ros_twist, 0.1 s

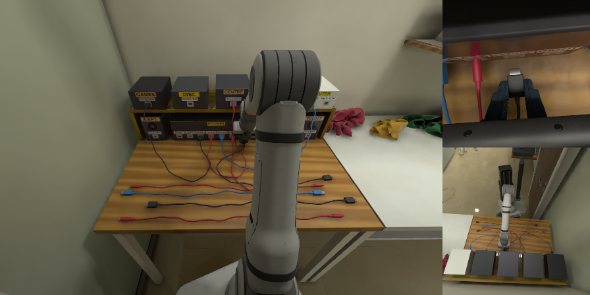R 594 -225 819, 35 -13 -93, -35 -94 0, 20. Base. Head -21 41. Camera 2 119 1359, 70 -27 -66, -36 -93 0

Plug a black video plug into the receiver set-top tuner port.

twist: {linear: {x: 0.020, y: -0.007, z: -0.001}, angular: {x: 0.00, y: 0.00, z: 0.00}}
gripper: {position: 0.000}
cmd_vel: {linear: {x: 0.000, y: 0.000}, angular: {z: 0.00}}
head: {pan: 0.00, tilt: 0.00}
